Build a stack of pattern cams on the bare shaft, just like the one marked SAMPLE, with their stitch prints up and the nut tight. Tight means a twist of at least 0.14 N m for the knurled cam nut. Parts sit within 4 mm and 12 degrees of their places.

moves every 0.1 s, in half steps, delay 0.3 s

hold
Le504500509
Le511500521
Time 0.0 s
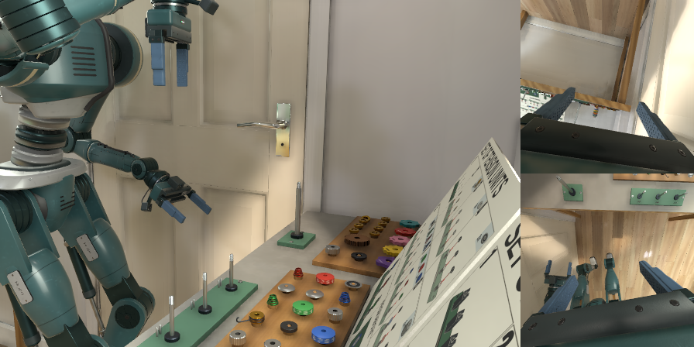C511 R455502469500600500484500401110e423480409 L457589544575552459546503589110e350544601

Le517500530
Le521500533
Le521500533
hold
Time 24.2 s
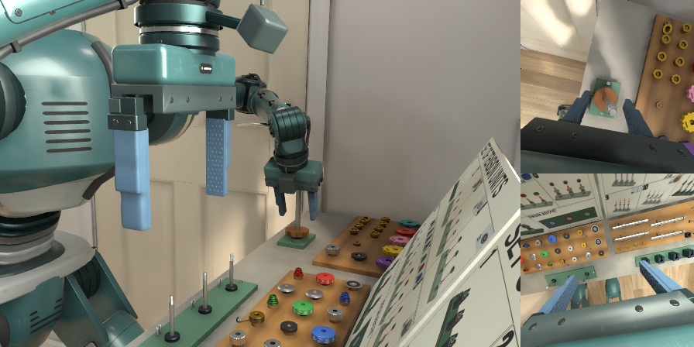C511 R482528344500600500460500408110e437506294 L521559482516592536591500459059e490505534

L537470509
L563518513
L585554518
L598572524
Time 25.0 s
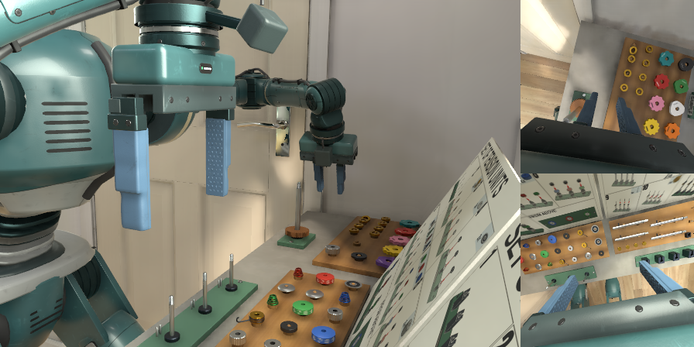C511 R482528344500600500460500408110e437506294 L544559488515592536591501460034e494503531

L517536503
L503516499
L500508500
hold
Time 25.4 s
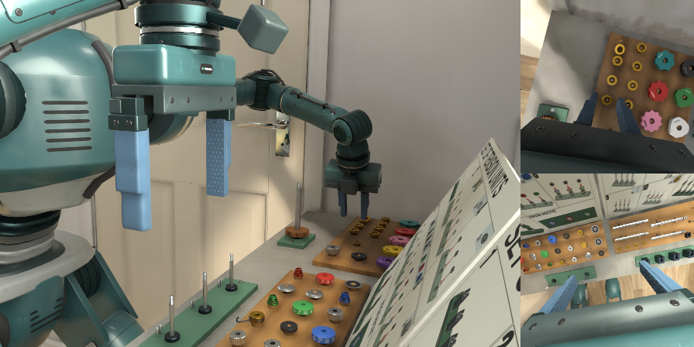C511 R482528344500600500460500408110e437506294 L554572490515592536591500459034e499503527

hold
hold
L500512500
L500526500
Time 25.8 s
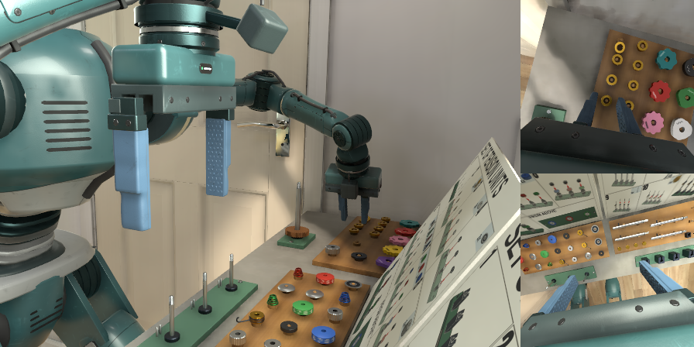C511 R482528344500600500460500408110e437506294 L554573490516592536591500459034e499504527

L500532500
L500528500
L500518500
hold
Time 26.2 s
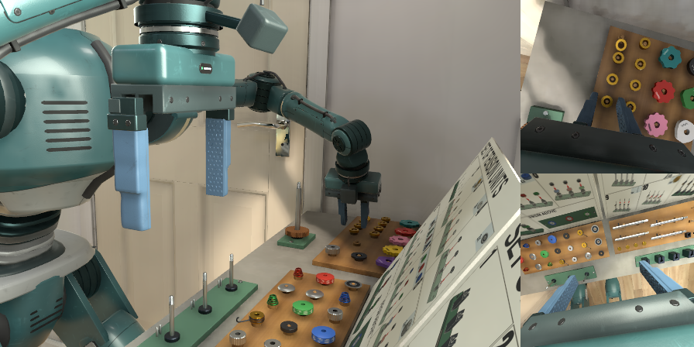C511 R482528344500600500460500408110e437506294 L554578490516592536591500459034e500504527

hold
L500498500500500500475
hold
hold
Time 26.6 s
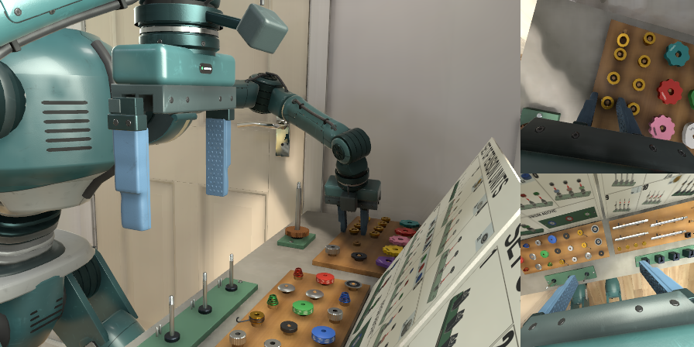C511 R482528344500600500460500408110e437506294 L554579490516592536591500459034e500505526

hold
hold
hold
hold
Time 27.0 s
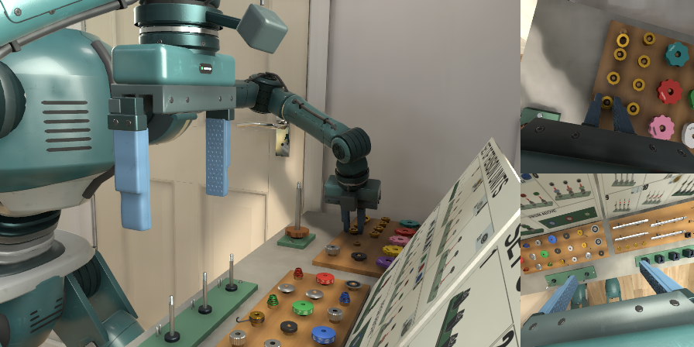C511 R482528344500600500460500408110e437506294 L554579490516592536591500459020e500505526

hold
L500482500
L494460499
L474436493
L449420487
L430414484
L419416482
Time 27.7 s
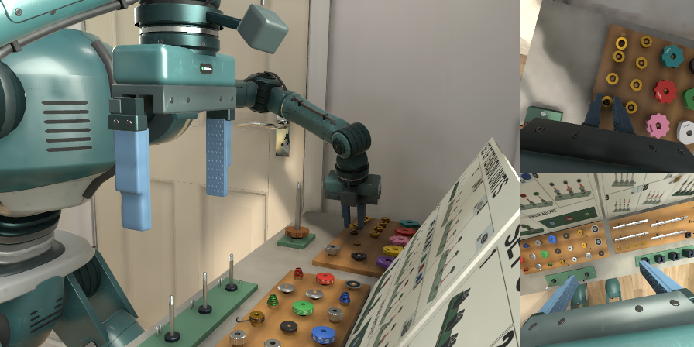C511 R482528344499600500460500408110e437506294 L553573490516592536591500459020e498504528

L416418483
L417422481
L425434484
L437454487
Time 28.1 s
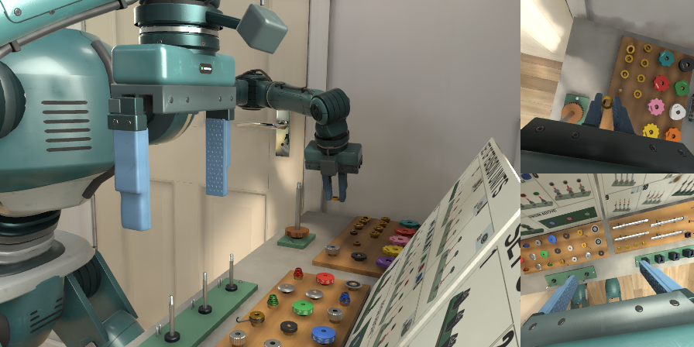C511 R482528344499600500460500408110e437506294 L538556486517592535591499459020e491504533

L458492492
L475524494
L489530498
L497516498
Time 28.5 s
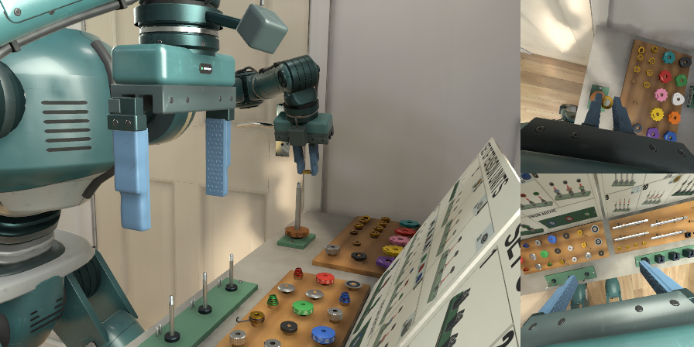C511 R482528344500600500460500408110e437506294 L522544483517592536591499459020e489503534

hold
hold
hold
L502502501
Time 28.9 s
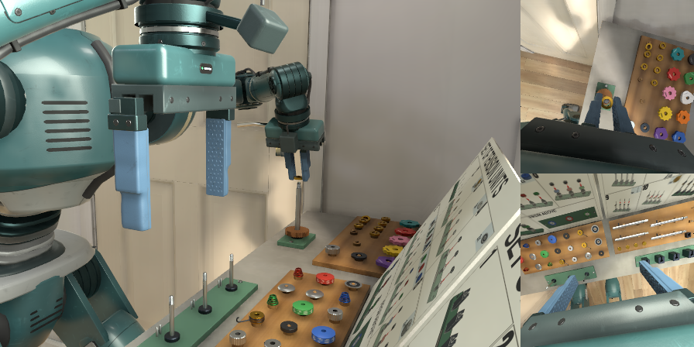C511 R482528344500600500460500408110e437506294 L521548483516592536591500459020e489504534

hold
L501506503
L501508503
L500510500
L500510500
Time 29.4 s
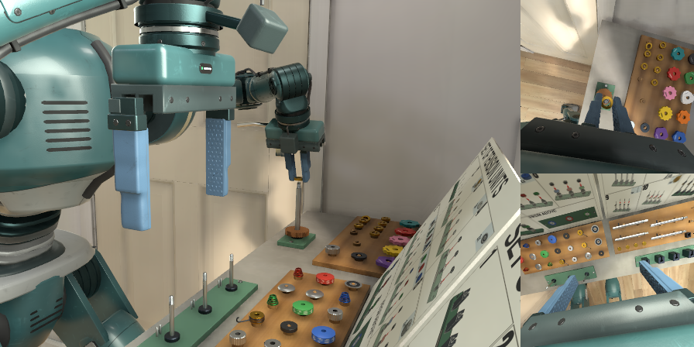C511 R482528344500600500460500408110e437506294 L521549483516592536591500459020e489504535

L500510500
L500512500
L500512500
L500510500
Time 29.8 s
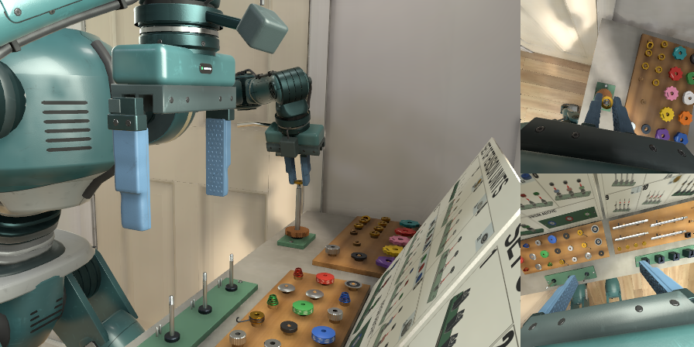C511 R482528344500600500460500408110e437506294 L521551483516592536591500459020e489504535

L500510500
L500510500
L500508500
hold
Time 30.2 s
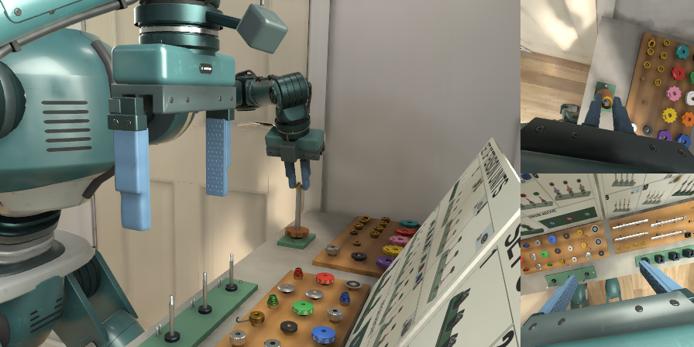C511 R482528344500600500460500408110e437506294 L521553483516592536591500459020e489505535

hold
hold
L500512500
L500526500
L499546502
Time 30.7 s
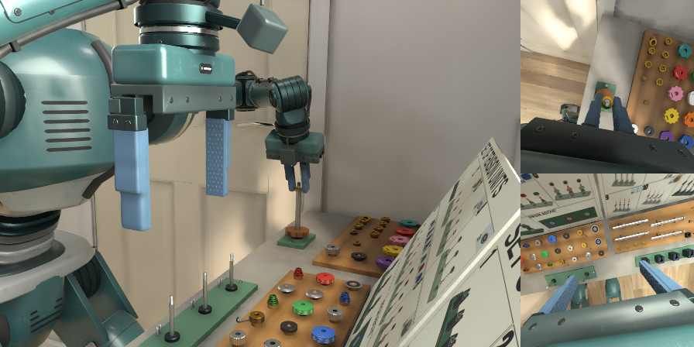C511 R482528344500600500460500408110e437506294 L521554483516592536591500459020e489505535

L499560502
L499568502
L499566502
L499552502
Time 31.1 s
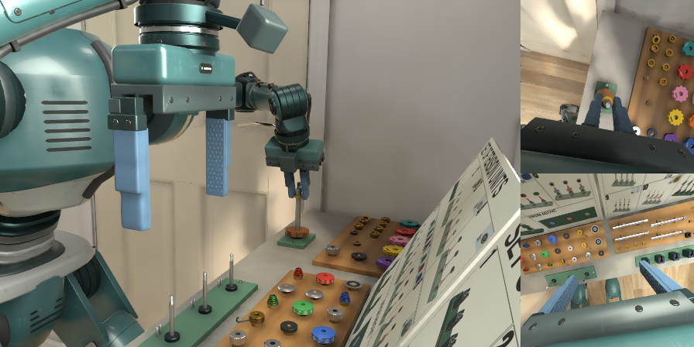C511 R482528344500600500460500408110e437506294 L521561483516592536591500459020e489506535

L499536502500500500514
L499518502500500500509
L500506500
hold
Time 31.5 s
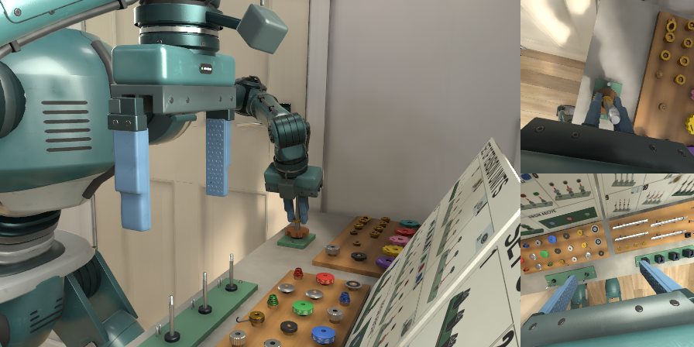C511 R482528344500600500460500408110e437506294 L521574483516592536591500459023e491507533

hold
hold
L500480500
L500454500
L501422498
